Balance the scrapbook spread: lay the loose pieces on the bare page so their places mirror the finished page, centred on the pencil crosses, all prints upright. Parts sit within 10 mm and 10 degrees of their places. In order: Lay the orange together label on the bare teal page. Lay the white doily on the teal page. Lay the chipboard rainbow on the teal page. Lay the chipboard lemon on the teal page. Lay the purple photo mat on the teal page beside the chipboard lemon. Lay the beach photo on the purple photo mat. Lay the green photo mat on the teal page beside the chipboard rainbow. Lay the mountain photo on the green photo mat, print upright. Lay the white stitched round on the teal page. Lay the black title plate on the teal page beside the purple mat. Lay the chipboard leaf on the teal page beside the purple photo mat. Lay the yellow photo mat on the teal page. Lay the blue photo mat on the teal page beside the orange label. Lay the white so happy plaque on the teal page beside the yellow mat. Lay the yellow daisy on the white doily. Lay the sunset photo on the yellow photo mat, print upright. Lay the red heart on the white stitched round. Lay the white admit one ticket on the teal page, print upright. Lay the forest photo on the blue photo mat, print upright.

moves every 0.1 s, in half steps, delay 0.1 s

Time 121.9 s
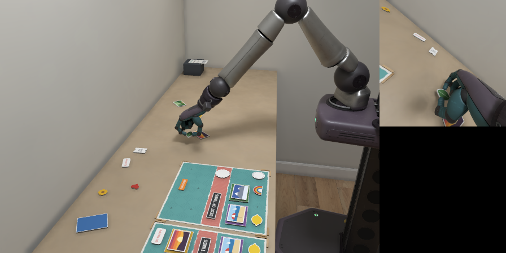C526 R501651540499600500403499522012t518528607i518564608m506545563r490543556l478542551e584532534

R581488351
R579492351
R579496349e578494396
R579498349e576498410
R581502351
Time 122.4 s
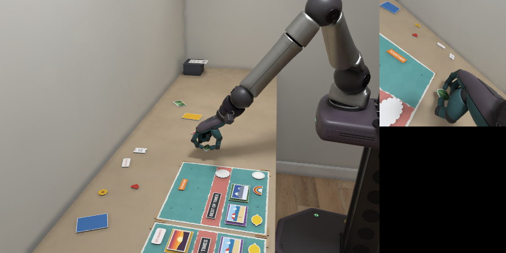C526 R517650510499600500403499523012t518528607i518564608m506545563r490543556l478542551e598529505

R581504351
R581508351
R579512351
R579514351
R579516351
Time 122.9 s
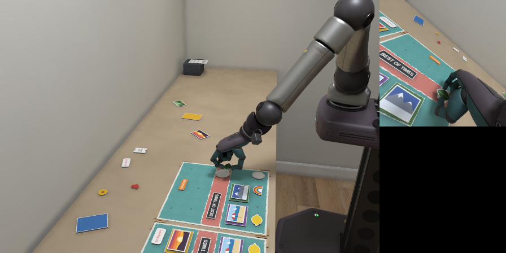C526 R533651480499600500403499523012t518528607i518564608m506545563r490543556l478542551e614530490

R579516353
R573520366
R564522384
R549522413
R531522444
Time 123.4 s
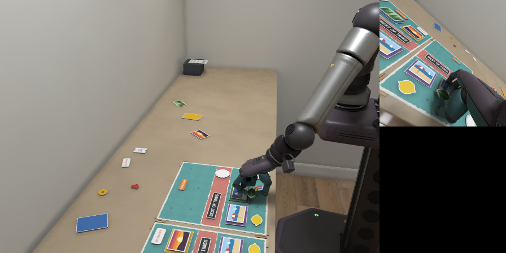C526 R548655452499600500403499523012t518528607i518564608m506545563r490543556l478542551e623535479

R516522471
R507524489
R503522497e490516489
R502518500
Rt500503499i501496498
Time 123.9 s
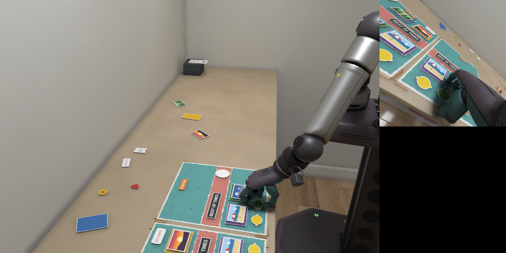C526 R551660446499600500403499522012t518528607i518564608m506545563r490543556l478542551e625539475

Rt500499500i500499500
Rt500498500i500502500
R500500502t500496501i500503500
Rt500497500
hold
Ri499502500
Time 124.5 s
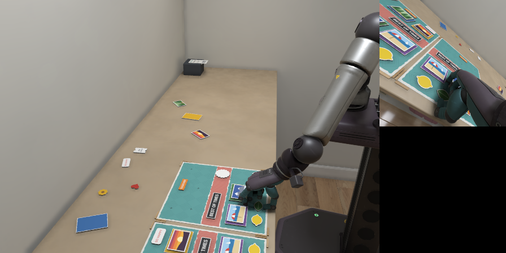C526 R550661446499600500403499522015t518525607i518566608m506545563r490543556l478542551e624540475

R501498502
R501496502
hold
Rt500501500m500500501r500499501l500500501
Rm500499505r500498504l500498504
Rt499501500m500498507l500499503
Rm500498508r500498506l501498505
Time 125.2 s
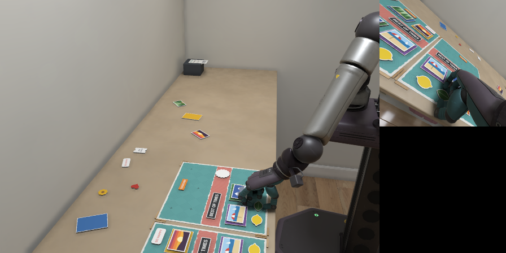C526 R551661446499600500403499522017t518525607i517568608m506544564r490542557l478541552e624540475

Rm500500506r500500504l501499502
Rm500501504r500500503l500500502
Rm500501503r500500502l500500502
R500500502r500499503
Rr500500502
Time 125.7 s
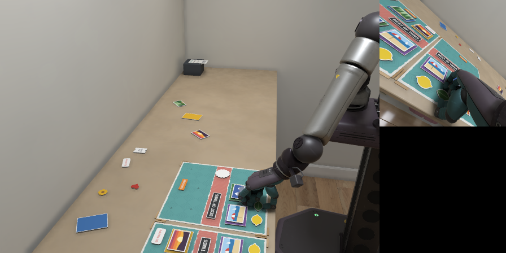C526 R550660446499600500403499522016t517526607i517568608m506544573r490541563l478540556e624540475

Rr500500502l501500502
hold
hold
R501488502
R501478502t499494500i499506500
R500468508500502500500t498490501i499509500
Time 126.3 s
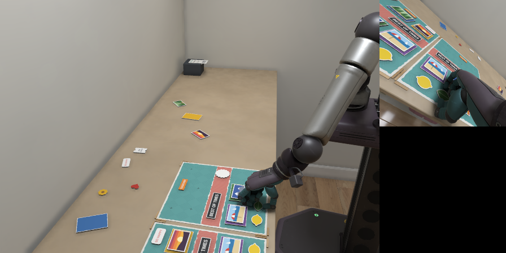C526 R550660446499600500403499522016t517526607i517568608m506544574r490540566l479539559e624540475

R495462519500506500500t500495500i500505500
R485462550498514500500t499491506i499512509
R477464583498524500500t500494505i499505503
R466468619499536498500t499490510i499508509
R460470642499542498500t499493508i500505506
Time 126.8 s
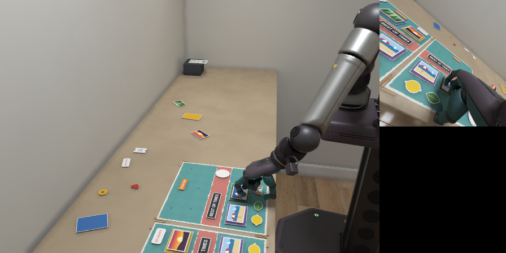C526 R548654453500600500404500529034t516514611i516582614m506544574r490540566l479539559e624534480

R454474656498548500500t499495506i500505506
R453476661498548500500
R453478661498550500500
R453480661498550500500
R453482661498548500500
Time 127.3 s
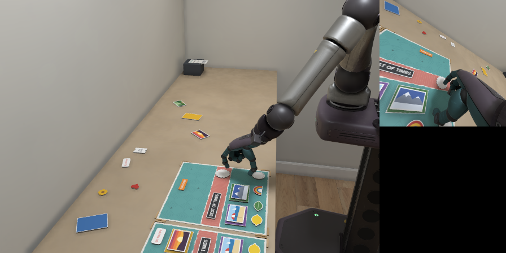C526 R539648483500600498418501557043t515507619i515587620m506544574r490540566l479539559e617529488

R455486662500548500500
R455490662500548498500
R455492662500548498500e435504552
R453494661498550500500
R455496662498550500500
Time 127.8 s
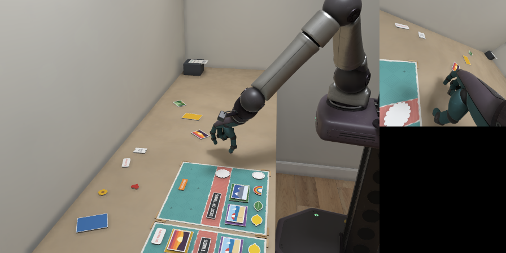C526 R529646515500600497442502582043t515507619i515587620m506544574r490540566l479539559e607528498

R455498662498550500500
R455500662500548500500
R455502662500548500500
R455504660500548500500
R455506660500548500500
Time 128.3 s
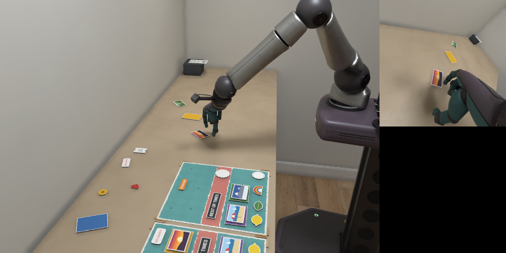C526 R519646548500600496474504596043t515507619i515587620m506544574r490540566l479540559e592532510

R453508659500548500500
R453510661500548500500
R455512660500548500500
R457514652500546500500
R462514641500544500500
